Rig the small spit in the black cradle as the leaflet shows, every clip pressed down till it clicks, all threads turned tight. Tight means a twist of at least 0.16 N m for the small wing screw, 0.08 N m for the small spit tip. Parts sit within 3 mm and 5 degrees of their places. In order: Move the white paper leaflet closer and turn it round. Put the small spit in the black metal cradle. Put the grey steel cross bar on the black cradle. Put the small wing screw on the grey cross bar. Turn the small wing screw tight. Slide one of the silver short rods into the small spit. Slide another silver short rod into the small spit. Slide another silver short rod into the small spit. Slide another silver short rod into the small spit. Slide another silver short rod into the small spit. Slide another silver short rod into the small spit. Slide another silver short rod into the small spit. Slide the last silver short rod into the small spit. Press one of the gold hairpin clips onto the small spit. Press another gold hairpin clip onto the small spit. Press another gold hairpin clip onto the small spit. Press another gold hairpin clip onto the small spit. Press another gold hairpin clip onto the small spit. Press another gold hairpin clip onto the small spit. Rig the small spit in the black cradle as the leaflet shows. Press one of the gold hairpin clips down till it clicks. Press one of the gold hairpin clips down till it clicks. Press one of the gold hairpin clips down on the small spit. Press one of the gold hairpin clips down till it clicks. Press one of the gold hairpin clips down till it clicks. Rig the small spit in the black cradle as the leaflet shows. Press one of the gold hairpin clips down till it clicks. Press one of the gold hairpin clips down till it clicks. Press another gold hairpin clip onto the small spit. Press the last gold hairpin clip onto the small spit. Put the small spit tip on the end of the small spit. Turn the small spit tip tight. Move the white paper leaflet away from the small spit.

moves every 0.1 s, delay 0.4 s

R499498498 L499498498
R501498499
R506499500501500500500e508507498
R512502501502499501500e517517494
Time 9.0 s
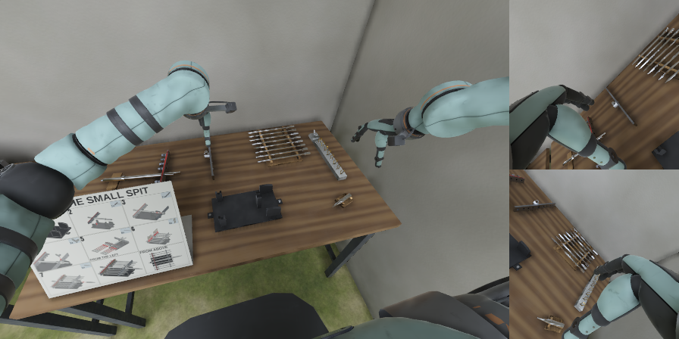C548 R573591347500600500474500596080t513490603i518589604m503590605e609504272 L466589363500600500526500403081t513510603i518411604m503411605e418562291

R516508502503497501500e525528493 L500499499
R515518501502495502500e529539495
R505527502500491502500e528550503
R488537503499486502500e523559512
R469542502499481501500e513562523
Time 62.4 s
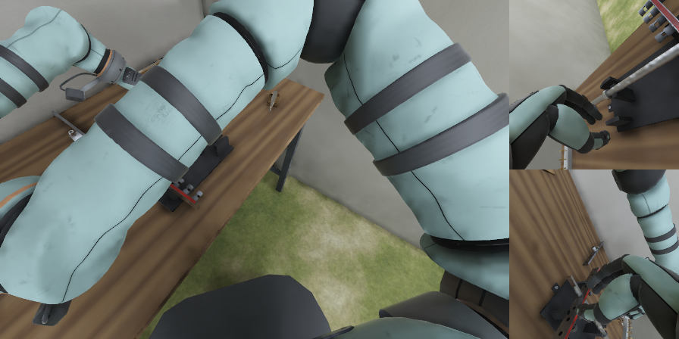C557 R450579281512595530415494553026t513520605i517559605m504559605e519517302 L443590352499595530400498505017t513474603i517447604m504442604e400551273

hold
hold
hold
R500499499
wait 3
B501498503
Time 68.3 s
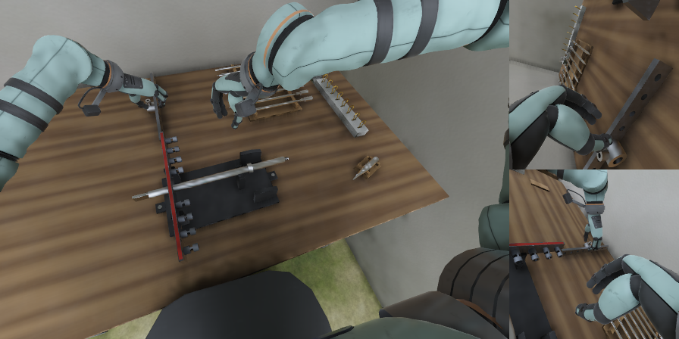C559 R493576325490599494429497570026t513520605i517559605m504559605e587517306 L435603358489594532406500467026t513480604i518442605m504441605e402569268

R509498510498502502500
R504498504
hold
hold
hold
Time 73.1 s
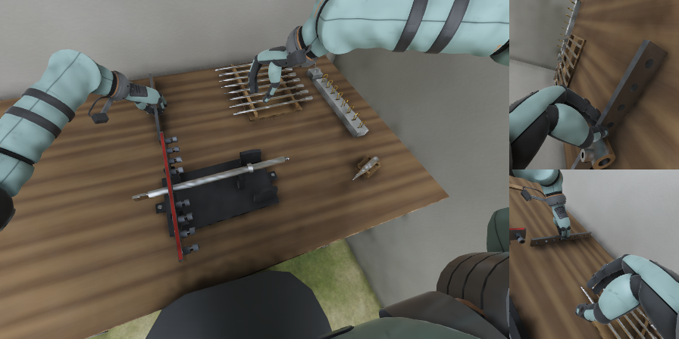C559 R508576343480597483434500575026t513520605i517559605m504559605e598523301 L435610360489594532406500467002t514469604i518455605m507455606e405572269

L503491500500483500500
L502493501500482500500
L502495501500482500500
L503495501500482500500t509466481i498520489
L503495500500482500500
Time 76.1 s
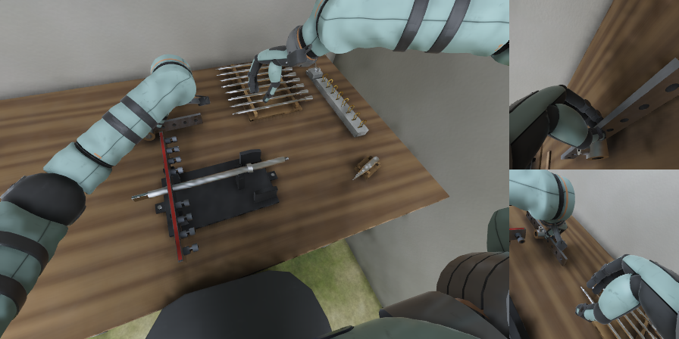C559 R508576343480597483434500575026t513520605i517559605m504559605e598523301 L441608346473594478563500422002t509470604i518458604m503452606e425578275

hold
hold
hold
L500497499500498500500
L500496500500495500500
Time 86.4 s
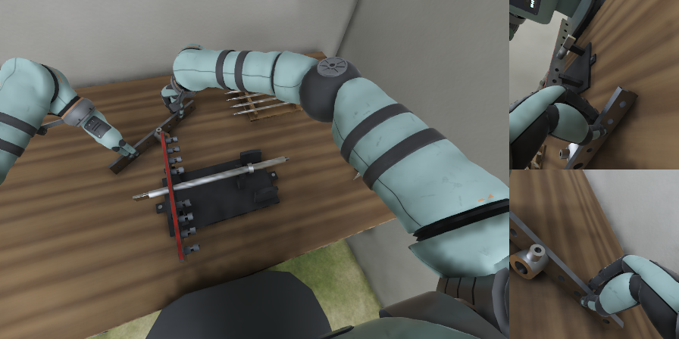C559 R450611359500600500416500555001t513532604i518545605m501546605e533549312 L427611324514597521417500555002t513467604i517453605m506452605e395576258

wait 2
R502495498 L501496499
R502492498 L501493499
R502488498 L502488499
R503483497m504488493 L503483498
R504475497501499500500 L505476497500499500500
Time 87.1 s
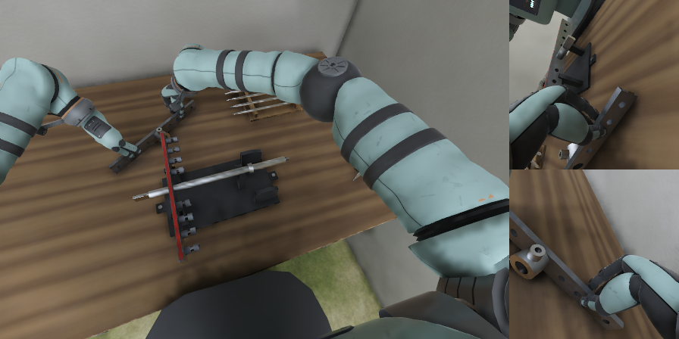C559 R450610359500600500416500555001t512532604i518545605m500546605e533549312 L427611324514597521417500555002t513467604i517453605m500452606e395576258

R506469497500498500500 L508470496500498500500
R509465496500497500500 L512465495500497500500
R512462496500497500500m497489494 L516462495500496499500e499488505
R514460496499496500500 L519460494500495499500t504467480i500522488m504515492
R515459495499495500500 L522459493500495500500
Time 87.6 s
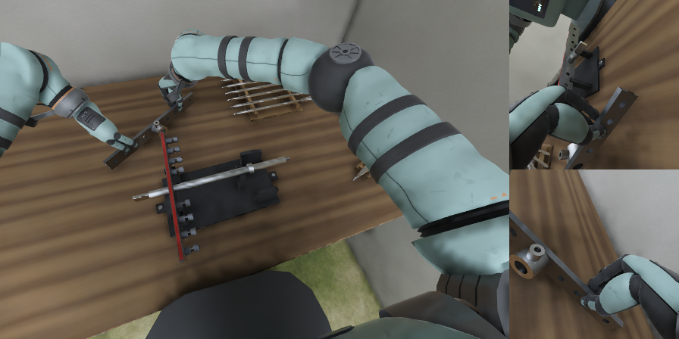C559 R451602359500600500416500554001t513532604i518546605m507546605e535545312 L428602323514597522416500555002t513467604i517453605m500452606e393572258

R518463495500494499500e515484501 L526463491500494500500
R521469495500493499500e517487501 L531469490500493499500
R525478494499492500500e521493502 L536477489499491499500
R529485493499490499500 L542484487499490499500
R532492492500489499500 L548491486500489498500
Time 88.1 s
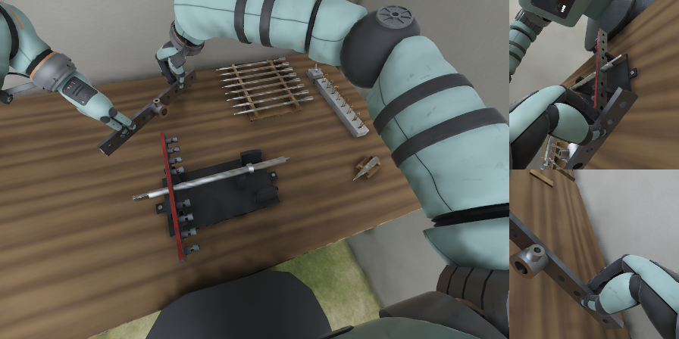C559 R458582358500600500412500547001t513532604i518546605m505546605e544534314 L438582320512597523412500548002t513467604i517453605m503452606e391564259

R535496491500489499500 L551495485500488498500
R535497490499488499500 L552497485500488499500
R534498490499488499500 L553497485500488499500
R534499490499488499500 L553498486500488498500e524507516
R534498489499488499500 L552498486500488498500e527506517
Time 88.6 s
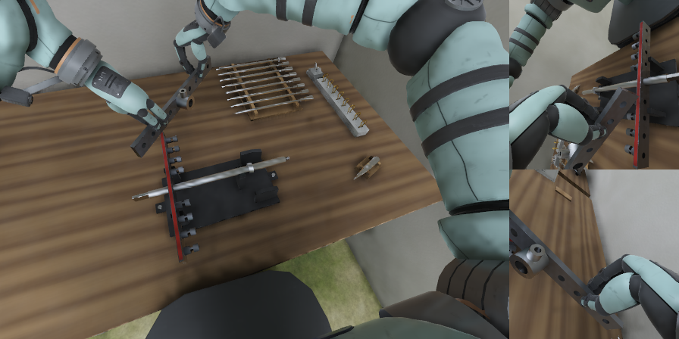C559 R473574354502600500405501531001t513532604i518546605m505546605e558529315 L460574314509597524405502531002t513467604i517453605m503452606e393563262

R534497488499488499500 L552497486500488498500e529501518
R534498488500488498500 L552497487500488498500
R533498488500488498500 L553497487500488498500
R532498488499488499500 L552498488501488498500
R532499487499489499500 L551499488501488499500e541496516
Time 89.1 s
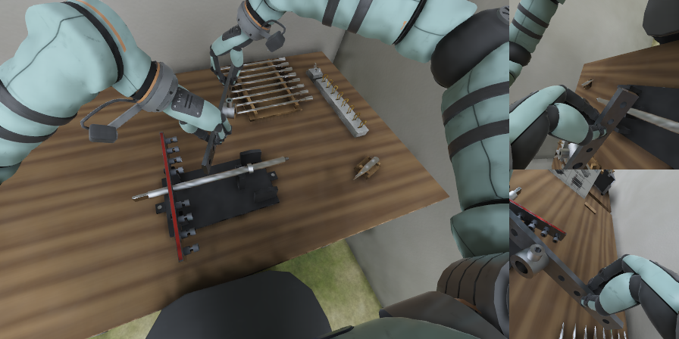C559 R492574350503600500400503508001t513532604i518546605m505546605e575532313 L488575307505597525400503509002t512467604i517453605m503452606e403565271

R531501487500489498500 L549501488500489499500
R529507488500489498500 L545507490500489498500
R526514489500490499500t506535479i498478488m499488493 L540514491501490498500
R521521489499492499500 L534521492501492499500
R517525490499493499500e510510495 L529526493501493499500
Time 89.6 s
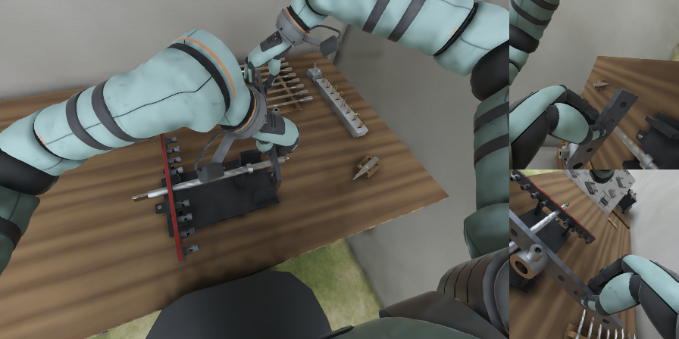C559 R510575344505600501401505486001t513532604i518546605m505546605e589534308 L516575301501597526401504486002t512467604i517453605m503452606e423561281

R511526491500494499500e506510497 L521526493501494499500
R506524492500496499500e503511499 L512524493500495499500
R501517493500498499500 L505519494500497499500
R498511495500499499500 L500513495
R496506496 L497506496
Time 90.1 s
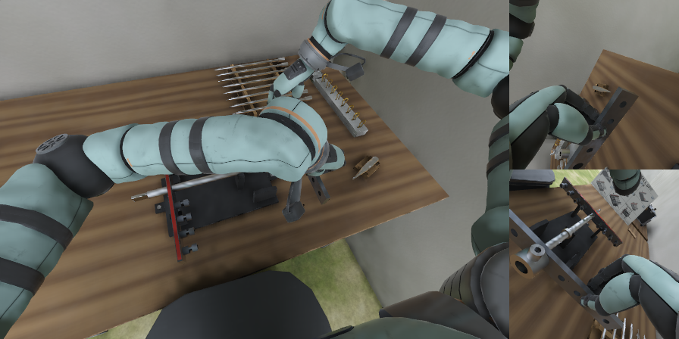C559 R523586339506600502405506469001t513532604i518546605m505546605e598538304 L535587298498596526405506470002t512467604i517453605m503452606e442564283

R496502497 L496502497
hold
hold
L500498498500499500500
hold
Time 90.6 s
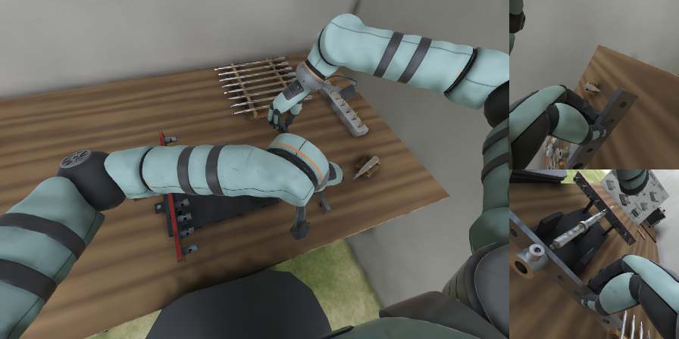C559 R523595336507600502406507466001t513532604i518546605m505546605e600542303 L537595296498596526406507467002t512467604i517453605m503452606e445571281

R499497498501500500500 L499497498
hold
hold
hold
hold
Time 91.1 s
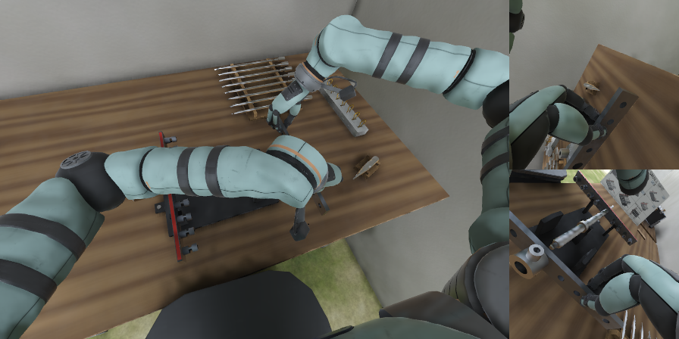C559 R523595336507600502406507466001t513532604i518546605m505546605e599542303 L537596296498596526406507466002t512467604i517453605m503452606e444571281

R498498499
R497498499 L497498498
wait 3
R498497498500500501500 L498497498500500501500
R495497497499500502500t507535479 L496497497500500502500
R493497496499500502500 L494498495499500503500
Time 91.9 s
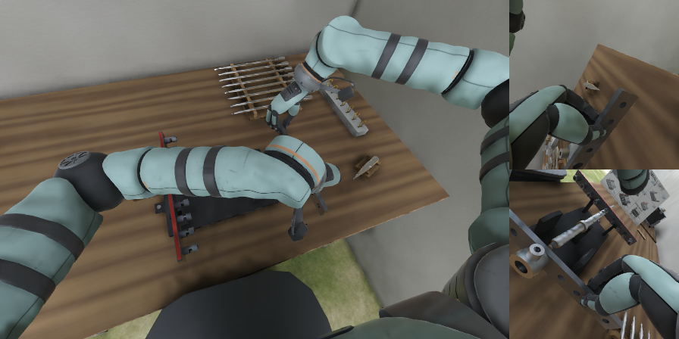C559 R522595336507600502406507466001t513532604i518546605m505546605e599543304 L536596296498596526406507466002t512467604i517453605m503452606e444571281

R492498495499500503500 L492498494499500503500
R491498495 L491497494
R491497495 L491497495500500501500t505468481
R491497495 L491498496
R491497496 L492498496
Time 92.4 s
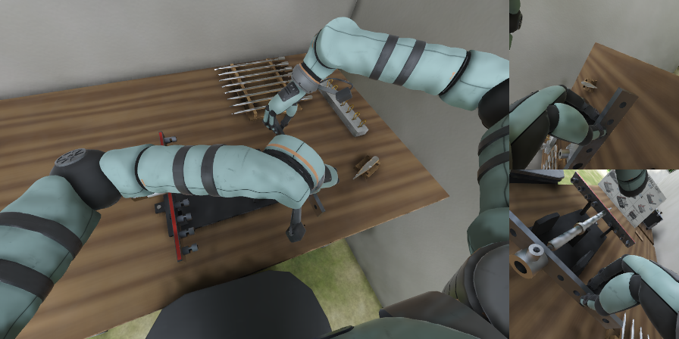C559 R520595335503600501406504466001t514532604i518546605m505546605e599543304 L534596295494597525406503466002t512467604i517453605m503452606e443570282

R493497496 L493497496
R496497497 L495497497
R498497498
hold
hold
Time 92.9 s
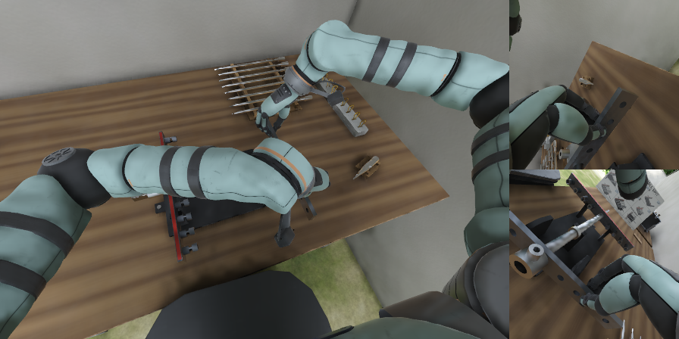C559 R515595334502600500406502466001t514532604i518546605m505546605e597544305 L530596293493597525406502467002t513467604i517453605m503452606e440570282

R497498498 L497497497
R493498497 L494497496
R488497495 L488498495e490505496
R483497493500500501500 L483498493
R479497491 L480497491
R477497491 L478498491
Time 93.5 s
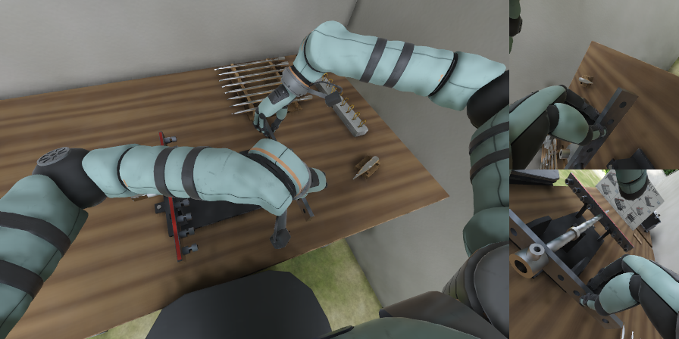C559 R514596333502600500406502466001t514532604i518546605m505546605e596545305 L528596293493597525406502467002t513467604i517453605m503452606e438569282

R478497492 L478498491
R481498492 L480497492
R485497493 L485497493
R488497494 L489498494499499501500
R492497496 L493498496
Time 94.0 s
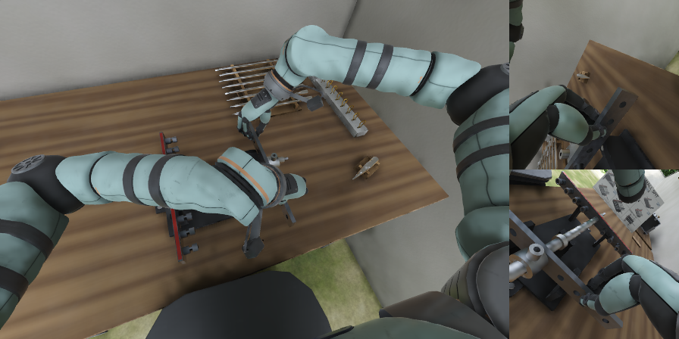C559 R504596330501600500406501466001t514532604i518546605m505546605e590546309 L518596289493597525406502467002t513467604i517453605m503452606e430572280

R496497497 L496498497500500500500
hold
R498497498
hold
hold
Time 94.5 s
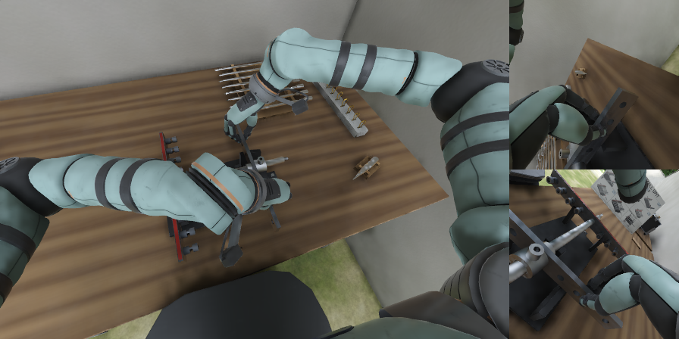C559 R498596328501600500406501466001t514532604i518546605m505546605e585546311 L512596287493597524406501466002t513467604i517453605m503452606e423571278

R498498498t502519492i499489495m499494497 L498499498t502483493i500512495m501508496
Rt500501500i500499500m500499500 Lt500501500i500501500m500501500
Rt500499500i500501500m500501500 Li500499500m500499500
Rt500499500i500502500m501502500 Lt500502500i500499500m500499500
Rt501500499i500503500m501503500 Li500499499m500499499
Rt501500499i500503500m501504500 Lt500503500i500498499m500498499
Rt500494499i500509500m500509500 Lt500509500i500492500m500493499
Rt499491499i500510500m499509500 Lt500510500i500488500m500490499
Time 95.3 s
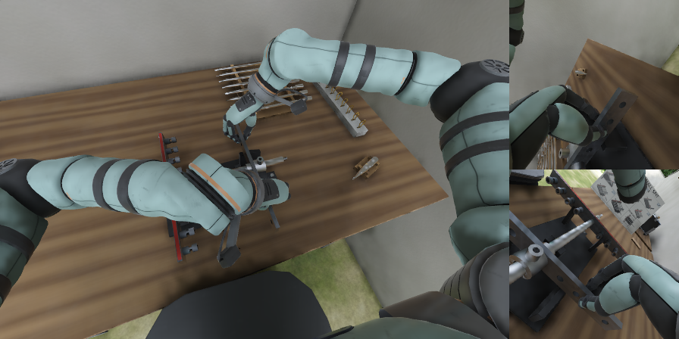C559 R497596327501600500406501466005t514528605i518546605m505546605e585546311 L512596287493597525406502466005t512468604i517451606m503451606e422571278

Rm498508500 Li501491500m500492499
Rt499496500 Li501498500m500497500
Rt499500500
hold
R500497499 L500496499m500501500
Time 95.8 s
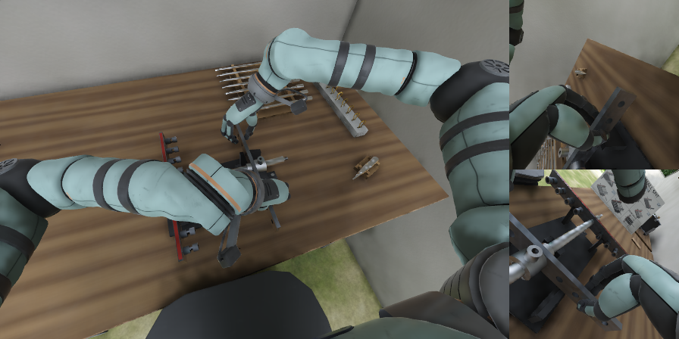C559 R497596328501600500406501466018t514523604i518554605m506555605e585547311 L512596287493597524406502466019t512475604i517443605m503444605e422571278

R500494499 L499493499
R499487498 L499488499
R499479498 L500480498
R500470499e498483501 L500471498
R500462499e498477500 L500462499
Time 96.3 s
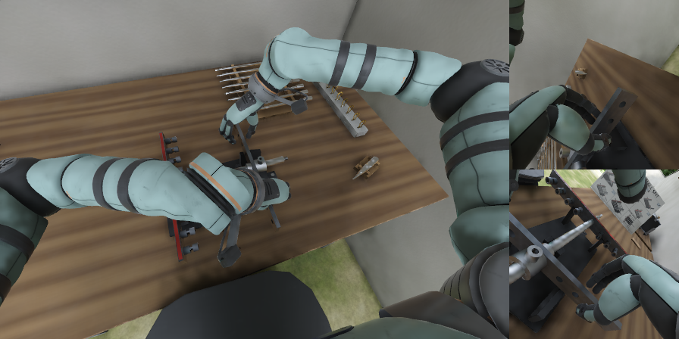C559 R497595328501600500406501466026t513520604i518558605m504559605e585546311 L512595287493597524406501466026t512479604i518441605m503441605e422571278

R499454499 L500457499
R499448499 L499457498e502467505
R500450498 L499465498e501475503
R499454498 L499476499e500484502
R499463499 L500487499
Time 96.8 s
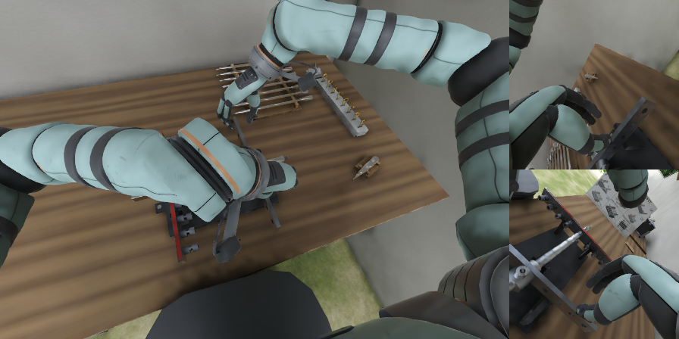C559 R497580327501600500406501466026t512520604i518558605m504559605e585538311 L512580287493597525406502466026t512479604i518441605m503441605e423560282

R499475499 L500494499
R500486499
R500494499
hold
hold
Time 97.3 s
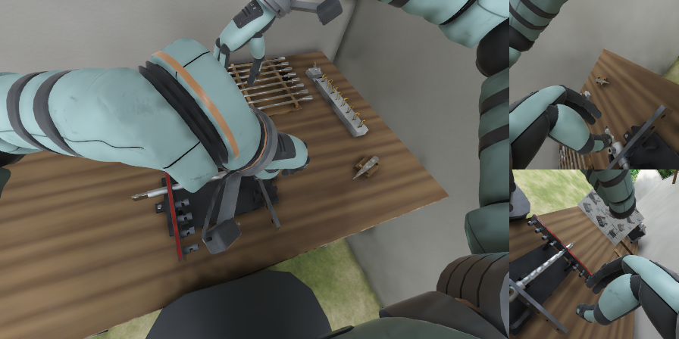C559 R497556327501600500406501466026t512520604i518558605m504559605e584526310 L512567287493597525406501466026t512479604i518441605m503441605e424546284

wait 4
B499497504
B497488515
B495475529
R504499499 B492462543
B490452555
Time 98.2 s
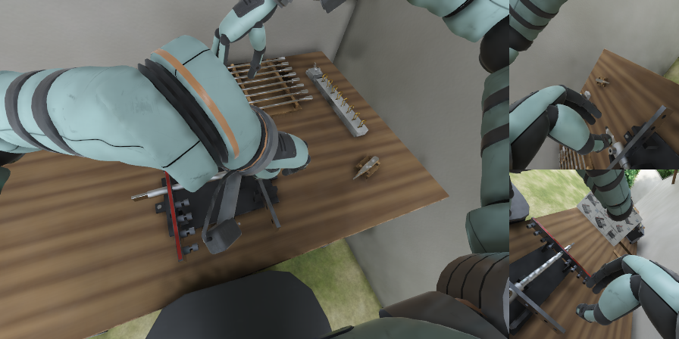C559 R497555327501600500406501466026t512520604i518558605m504559605e583524309 L512567287493597525406501466026t512479604i518441605m503441605e425546284

B489446563
B489442568
B490442568
B490445564
B491451557
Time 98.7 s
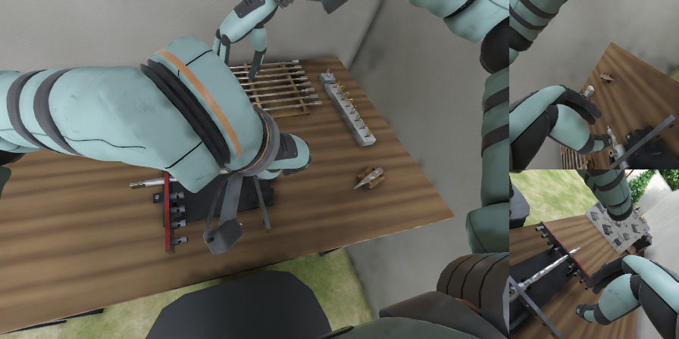C559 R498555327501600500406501466026t512520604i518558605m504559605e584525309 L512567287493597525406502466026t512479604i518441605m503441605e426546284

B492460547
B494471534
B496484519
hold
hold
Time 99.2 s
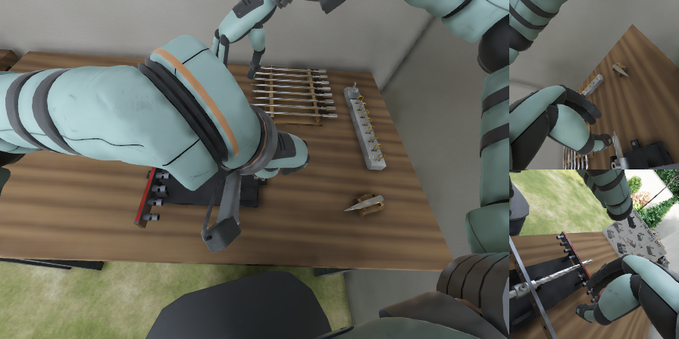C559 R497555328501600500406501466026t512520604i518558605m504559605e582525310 L512567287492597524406501466026t512479604i518441605m503441605e424546284

hold
hold
hold
hold
hold
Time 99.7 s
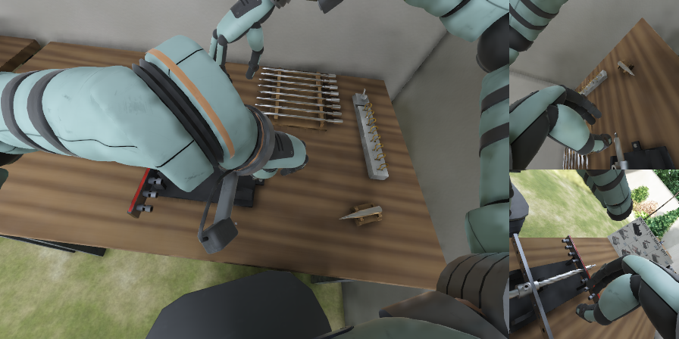C559 R497555327501600500406501466026t512520604i518558605m504559605e582524310 L511567287493597525406502466026t512479604i518441605m503441605e424546284

hold
hold
R499504499e498514505 L499504499e494493501
R500513500e497531510 L500512500e490486503
R500522501499500500500e497540513 L499520501499500500500e491489505
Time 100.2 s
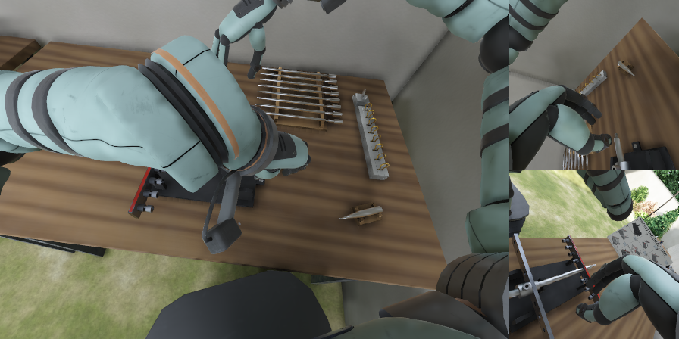C559 R497555328501600500406501466026t512520604i518558605m504559605e583525309 L512567287493597525406501466026t512479604i518441605m503441605e424546284

R499526502e497542513 L499524501e493495506
R499525500e498540512 L499525500e496500506
R499519498e498533510 L500520498e498502506
R500515497e498527509 L500515497e499503505
R500513496e498524509 L500513497e499502504
